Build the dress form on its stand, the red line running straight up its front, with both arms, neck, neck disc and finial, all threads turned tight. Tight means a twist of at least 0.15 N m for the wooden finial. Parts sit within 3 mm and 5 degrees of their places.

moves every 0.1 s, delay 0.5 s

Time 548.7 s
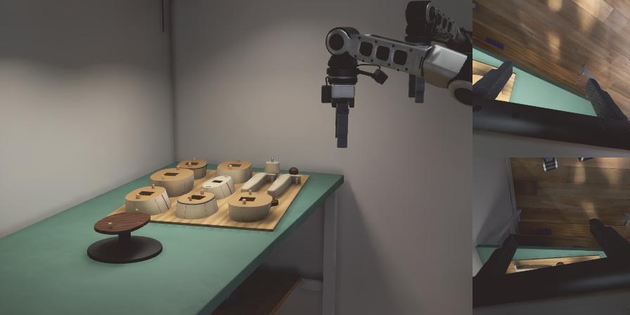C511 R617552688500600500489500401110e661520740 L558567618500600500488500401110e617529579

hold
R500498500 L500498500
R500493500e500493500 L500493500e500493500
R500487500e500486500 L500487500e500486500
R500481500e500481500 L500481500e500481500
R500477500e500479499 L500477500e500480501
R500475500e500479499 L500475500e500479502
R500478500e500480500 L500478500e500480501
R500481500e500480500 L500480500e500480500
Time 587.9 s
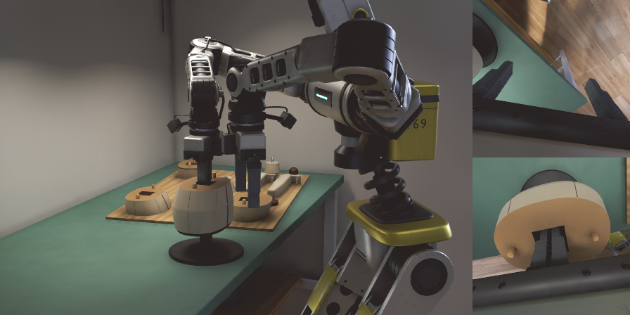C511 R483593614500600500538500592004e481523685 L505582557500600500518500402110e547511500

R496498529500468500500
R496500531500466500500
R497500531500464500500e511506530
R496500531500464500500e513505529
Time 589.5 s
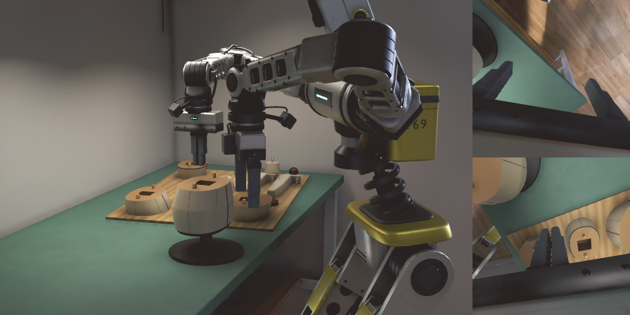C511 R478589657500600500404500526004e501532726 L505582557500600500518500402110e547511500

R496514527500465500500
R497514527500465500500
R497515527500465500500
R496517525500468500500
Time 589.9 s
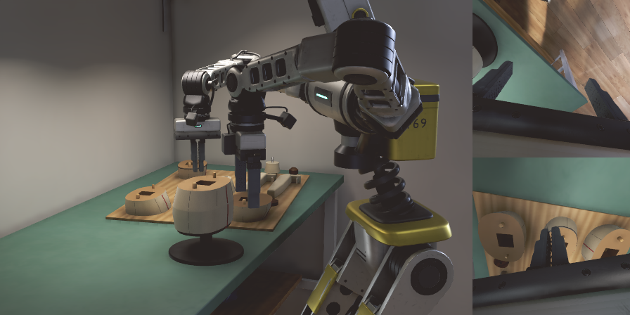C511 R476595669500600500404500473004e510537734 L505582557500600500518500402110e547511500

R497519521500472500500
R498517514500481500500
R500514507500491500500
R500508503
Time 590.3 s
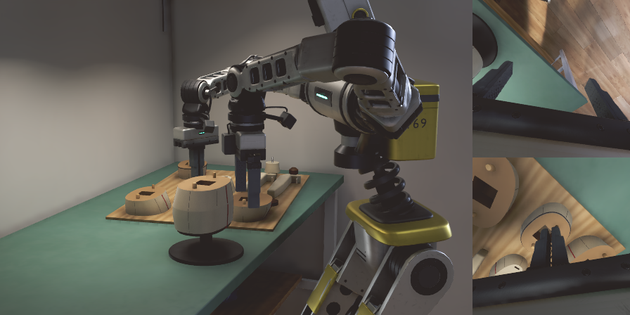C511 R475602681500600500431500428004e518540739 L505582557500600500518500402110e547511500

R500503501500499500500
hold
hold
R500506500
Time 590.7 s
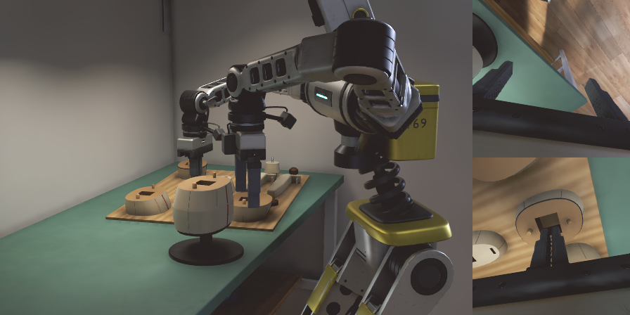C511 R474609689501600500460500408004e522541741 L505582557500600500518500402110e547511500

R499513500
R499519501
R501523501
R501520500500500501500
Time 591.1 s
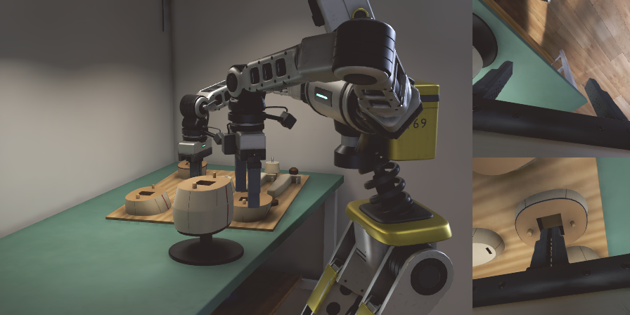C511 R474611689501600500462500408004e522542741 L505582557500600500518500402110e547511500

R500514500
R500508500e496498499
R500503500500500500524
hold
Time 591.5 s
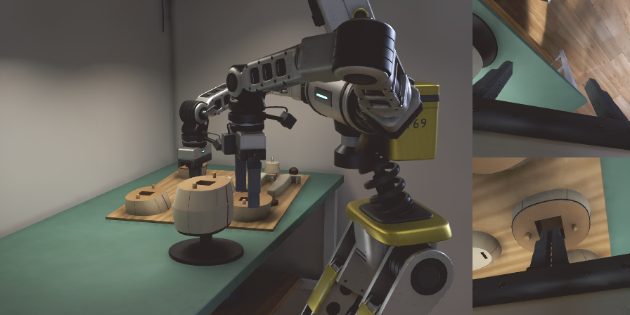C511 R474617690501600500461500408004e521543740 L505582557500600500518500402110e547511500

R500499500
R500498500
R500496500
R500491500
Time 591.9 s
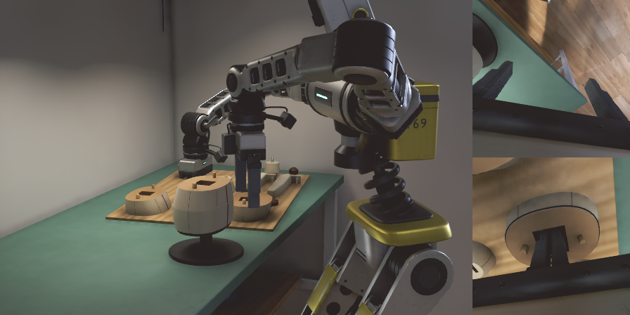C511 R474623690500600500461500408004e520543740 L505582557500600500518500402110e547511500

R500483500
R500468499
R500457498500502500500
R501457494500509500500
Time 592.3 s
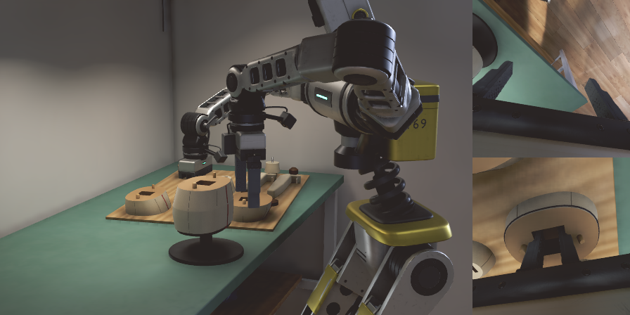C511 R474622690500600500461500408022e520543740 L505582557500600500518500402110e547511500

R502462488500517500500
R502470481500525500500
R502476477500531499500
R503479476500534499500
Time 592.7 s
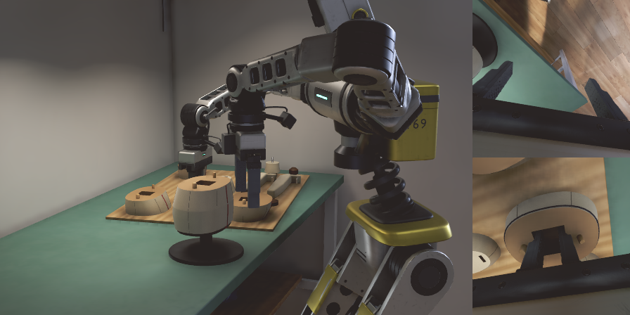C511 R474612689500600500461500408022e522541741 L505582557500600500518500402110e547511500

R503479475500535500500e483489490
R503479475500536500500e482487488
R503479475500536500500e482488487
R503480475500535500500e482488486
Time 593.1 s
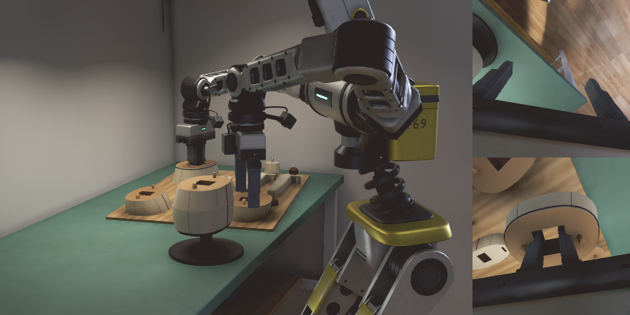C511 R474596683500600500435500424022e518538739 L505582557500600500518500402110e547511500

R504481475500535500500
R503484474500535500500
R503488472500535500500
R504493470500536500500
